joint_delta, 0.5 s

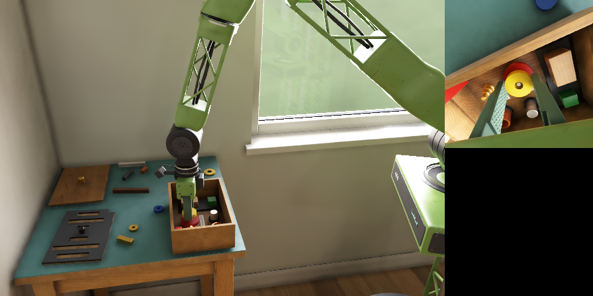R joints -10 47 116 1 17 -3, 767 125 37, 0 0 -100, 20 -98 -1, 40. Torso joints 669. Base. Camera 494 939 681, 19 -87 -45, -98 -21 0

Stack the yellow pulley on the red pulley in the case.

R500510500501489499490 B500500500
